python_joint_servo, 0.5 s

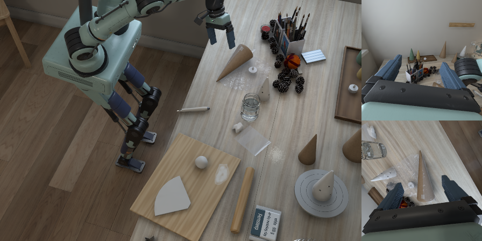R joints -37 51 9 76 -55 70 5, 420 93 135, 31 -26 -92, -82 41 -39, 94. L joints 20 -25 -9 136 109 44 28, 341 303 385, 97 -21 -8, -22 -96 -16, 94. Torso joints 280. Camera 676 -1213 1435, -19 55 -81, 95 30 -2
right.servo_j([-0.643, 0.883, 0.157, 1.327, -0.968, 1.226, 0.086])
right.gripper.move(0.094)
left.servo_j([0.344, -0.433, -0.164, 2.376, 1.902, 0.763, 0.490])
left.gripper.move(0.094)
torso.move(0.280)

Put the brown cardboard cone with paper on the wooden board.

right.servo_j([-0.644, 0.895, 0.184, 1.318, -1.019, 1.233, 0.090])
left.servo_j([0.344, -0.433, -0.165, 2.377, 1.902, 0.764, 0.489])
